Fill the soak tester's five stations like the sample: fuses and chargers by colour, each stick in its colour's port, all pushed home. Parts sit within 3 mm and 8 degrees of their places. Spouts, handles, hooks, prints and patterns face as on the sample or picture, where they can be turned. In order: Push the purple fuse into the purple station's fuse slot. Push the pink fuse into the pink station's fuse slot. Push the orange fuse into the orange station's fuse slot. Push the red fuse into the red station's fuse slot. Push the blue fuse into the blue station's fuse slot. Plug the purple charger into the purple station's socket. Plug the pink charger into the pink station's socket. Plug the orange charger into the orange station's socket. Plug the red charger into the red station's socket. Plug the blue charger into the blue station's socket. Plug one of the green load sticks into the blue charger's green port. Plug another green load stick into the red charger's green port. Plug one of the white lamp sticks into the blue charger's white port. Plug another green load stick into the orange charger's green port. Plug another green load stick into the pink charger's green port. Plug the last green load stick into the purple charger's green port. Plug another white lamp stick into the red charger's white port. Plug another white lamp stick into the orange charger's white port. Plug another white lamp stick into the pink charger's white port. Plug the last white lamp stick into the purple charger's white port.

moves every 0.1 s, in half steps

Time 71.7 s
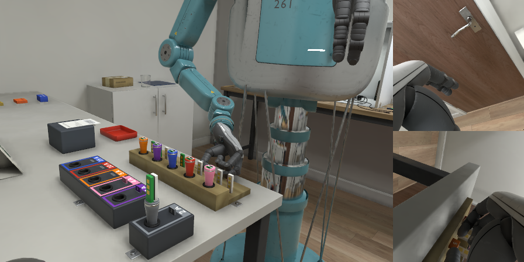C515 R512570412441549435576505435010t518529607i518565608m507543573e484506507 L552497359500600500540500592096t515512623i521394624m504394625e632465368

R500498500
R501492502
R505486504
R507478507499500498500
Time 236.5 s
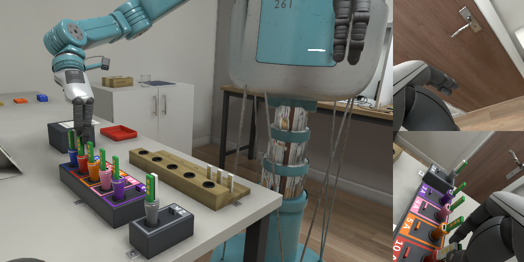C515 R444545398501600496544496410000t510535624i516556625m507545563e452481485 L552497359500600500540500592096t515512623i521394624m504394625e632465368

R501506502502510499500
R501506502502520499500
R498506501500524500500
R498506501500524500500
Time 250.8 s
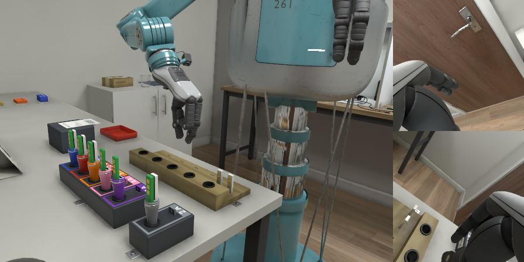C515 R498542396500600499558500418007t515531624i515562626m506543572e457487481 L552497359500600500540500592096t515512623i521394624m504394625e632465368

R594536513502486499500m500500502
R578544512502486499500m500500502
R557550508500486500500
R539552506500488500500
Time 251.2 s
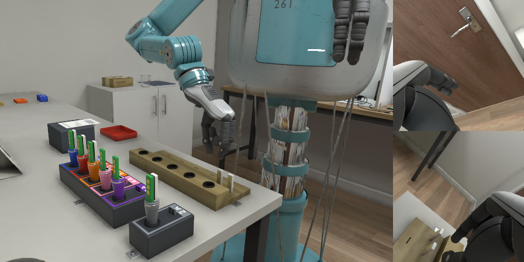C515 R513551398500600500565500424007t515531624i515562626m506543574e463494478 L552497359500600500540500592096t515512623i521394624m504394625e632465368

R520550503500490500500
R508546501500492500500
R503536500
R500524500
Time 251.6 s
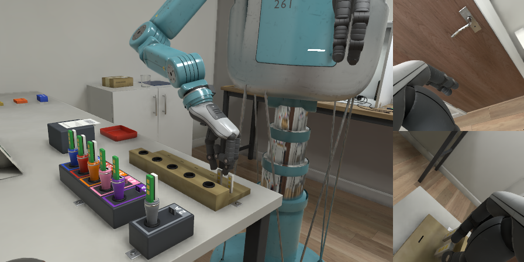C515 R515560398500600500569500427007t515531624i515562626m506543574e467497477 L552497359500600500540500592096t515512623i521394624m504394625e632465368

R499512498
R500504500
hold
hold
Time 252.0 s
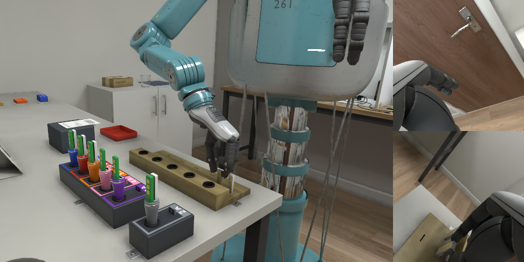C515 R515561398500600500569500427007t515531624i515562626m506543574e467497477 L552497359500600500540500592096t515512623i521394624m504394625e632465368

Rt501504500i501494500
hold
Rt500504500i501494500
Rt499500500i500498499
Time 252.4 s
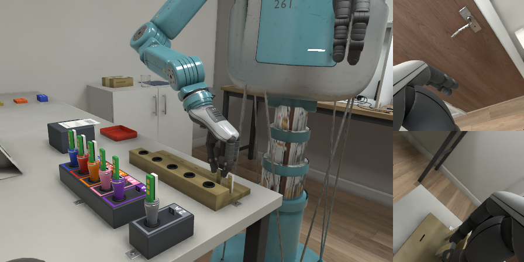C515 R515561398500600500569500427002t515533624i516558626m506543574e467497477 L552497359500600500540500592096t515512623i521394624m504394625e632465368

Rt500504499i501494498m500500499
Rt501509497i501490496m500500497
Rt502512496i502489496
Rm500500497
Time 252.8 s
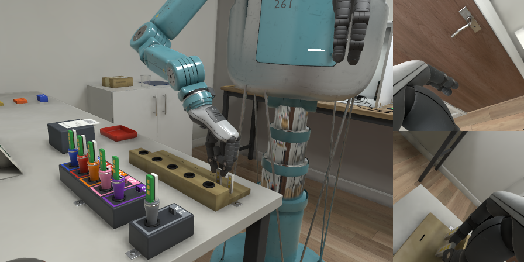C515 R515561398500600500569500427001t515534624i516557625m506544572e467497477 L552497359500600500540500592096t515512623i521394624m504394625e632465368

R500494500i502489496m500500497
R500480500m500500497
R500476500t501511497m500500497
hold
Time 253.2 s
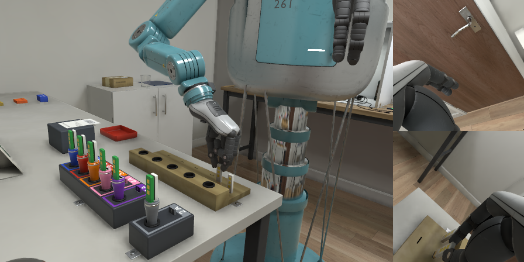C515 R515558398500600500569500427001t515534624i516557625m506544568e466497477 L552497359500600500540500592096t515512623i521394624m504394625e632465368

Rm500500497
hold
Rm500500497
R497494500
R494472499m500501498
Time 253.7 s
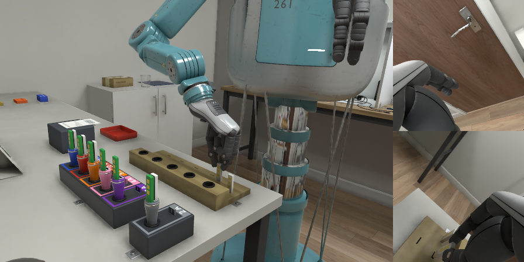C515 R515557398500600500569500427001t515534624i516557625m507544565e466496477 L552497359500600500540500592096t515512623i521394624m504394625e632465368

R486446495
R466430487
R441426481
R420436474500502500500
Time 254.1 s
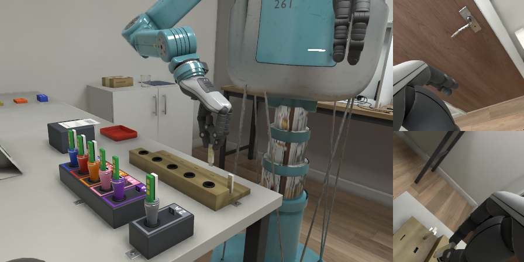C515 R508544396500600500569500427001t515534624i516557625m507545564e460491477 L552497359500600500540500592096t515512623i521394624m504394625e632465368

R406452469
R399468467499502498500
R395478465
R395488465500502500500
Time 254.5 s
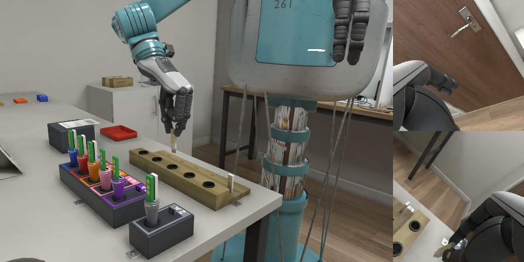C515 R488536389500600499568499426001t515534624i516557625m507545564e455483475 L552497359500600500540500592096t515512623i521394624m504394625e632465368

R398496465
R406500469500502500500
R417504474
R433508479500502500500
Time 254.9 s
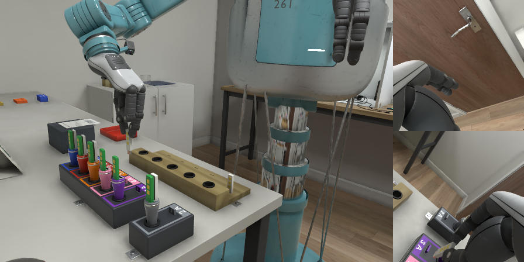C515 R468536383501600500567499426001t515534624i516557625m507545564e454481469 L552497359500600500540500592096t515512623i521394624m504394625e632465368

R450510482
R467512489
R483514493500502503500
R493518497t502512496m500500499
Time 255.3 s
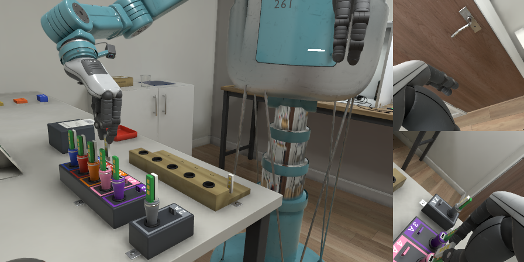C515 R460538380501600500566499425001t515534624i516557625m507545564e456481465 L552497359500600500540500592096t515512623i521394624m504394625e632465368

R497520500
R500514500
hold
hold
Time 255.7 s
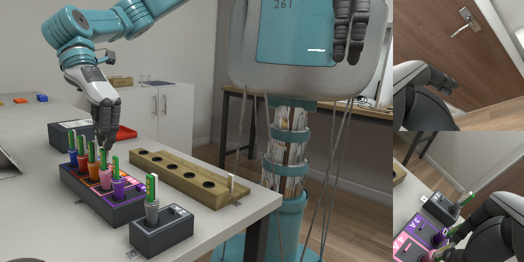C515 R460541380500600499566499425001t515534624i516557625m507545563e457482464 L552497359500600500540500592096t515512623i521394624m504394625e632465368

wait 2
R500502500
R502504499
R502506499
R500506500
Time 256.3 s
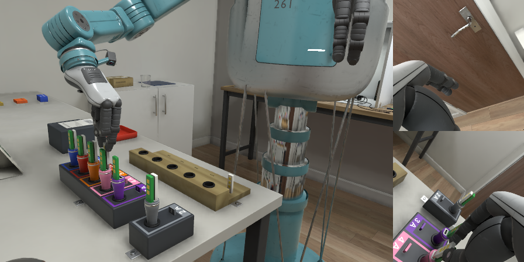C515 R460542380500600499566500425001t515534624i516557625m507545563e457482464 L552497359500600500540500592096t515512623i521394624m504394625e632465368

R500506500
R498506501
R498508501
hold
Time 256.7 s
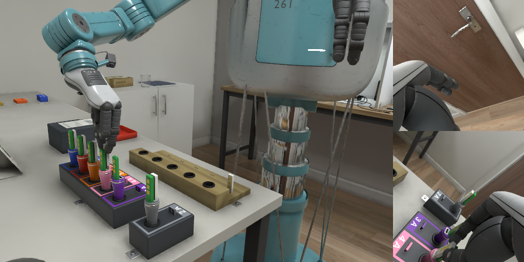C515 R460543380500600499566499425001t515534624i516557625m507545563e457482464 L552497359500600500540500592096t515512623i521394624m504394625e632465368

hold
hold
R500508503t503517494i503484494
R498512504503500500500t503522491i503479491
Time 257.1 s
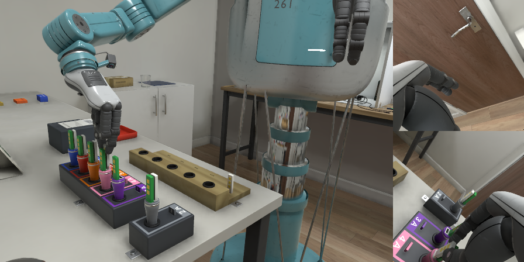C515 R460543380500600499566499425001t516535624i518557625m507545563e457482464 L552497359500600500540500592096t515512623i521394624m504394625e632465368

R498518504i503479491
R498524504i501478490
R499530506i499477490
R497532507
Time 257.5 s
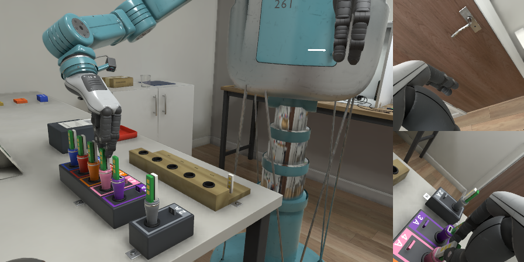C515 R460545380500600500566499425000t515536623i516557625m507545563e458483463 L552497359500600500540500592096t515512623i521394624m504394625e632465368

R498528504t505521492i504478491
Rt503520493i505477490
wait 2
R497524507
R499518506t501511497i502489496
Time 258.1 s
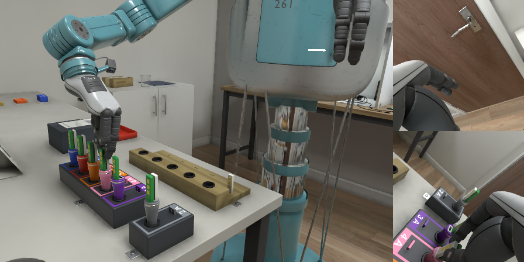C515 R460545380500600499566499425001t515535623i516556625m507545563e458483463 L552497359500600500540500592096t515512623i521394624m504394625e632465368

R500510503t500501500i500501500
R500504500t500499500
R500502500i500502500
R502498499t501498500i500501500
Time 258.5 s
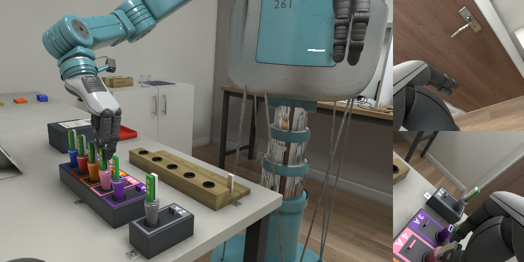C515 R460545380500600500566500425003t514533624i516558626m507545563e458483463 L552497359500600500540500592096t515512623i521394624m504394625e632465368

Rt501498500i500502500
R502490499i499502500
R500480500m500500501
R514472502i499503500m500500502
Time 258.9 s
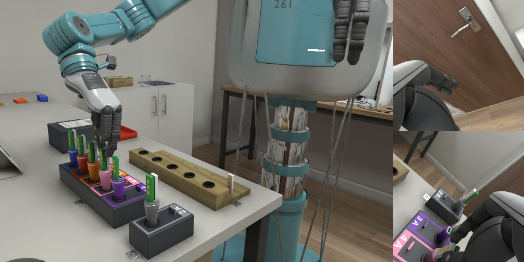C515 R460543380500600500566500425006t515531624i515560626m507545563e457482463 L552497359500600500540500592096t515512623i521394624m504394625e632465368

R537474507m500499507
R565482515i500502500m500499504e490498530
R587490518m500499507
R600496522500498500500t500500501m500500505
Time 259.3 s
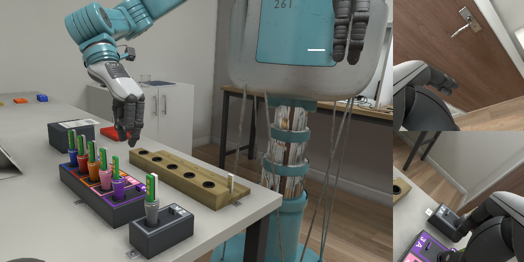C515 R472539382500600501566501425007t515531624i515563626m507543569e456482469 L551497359500600500540500592096t515512623i521394624m504394625e632465368

R604502524m500500505
R604506524
R604508521499498498500
R604514521
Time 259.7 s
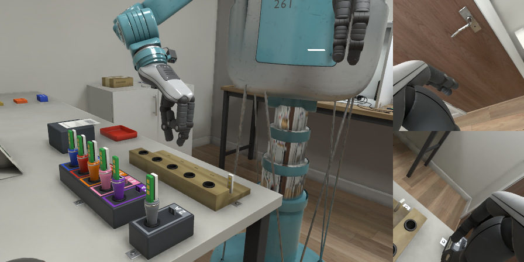C515 R494540387499600500567501425007t515531625i515563626m507543574e458486472 L552497359500600500540500592096t515512623i521394624m504394625e632465368

R602524522
R594532521500498500500
R582540517
R564548513500498500500
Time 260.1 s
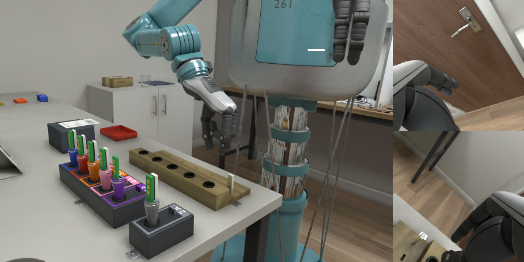C515 R512545391500600500567500426007t515531625i515563626m507543574e464493471 L552497359500600500540500592096t515512623i521394624m504394625e632465368

R544552510
R525550507499498498500
R512548503
R503540500500498500500
